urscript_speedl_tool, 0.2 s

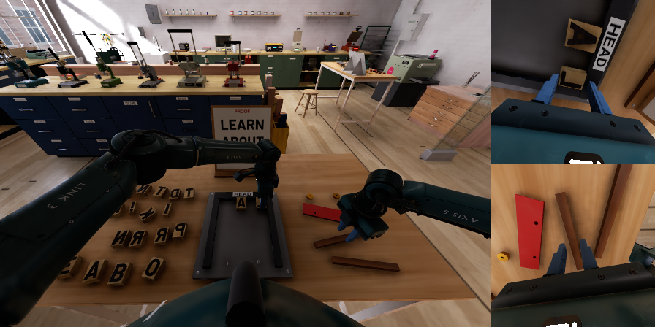R 304 480 244, 0 100 0, 21 0 -98, 27. L 59 483 374, 0 100 0, -1 0 100, 55. Base. Head 0 40. Camera 533, 0 64 77, 100 0 0

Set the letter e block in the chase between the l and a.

speedl(in_tool([0.000, 0.000, 0.000, 0.00, 0.00, 0.00]), a=5) # right
rq_move(193) # right
speedl(in_tool([0.102, -0.040, -0.046, 0.00, 0.00, -0.04]), a=5) # left
rq_move(127) # left
set_base([0.000, 0.000, 0.00])
set_head([0.00, 0.00])
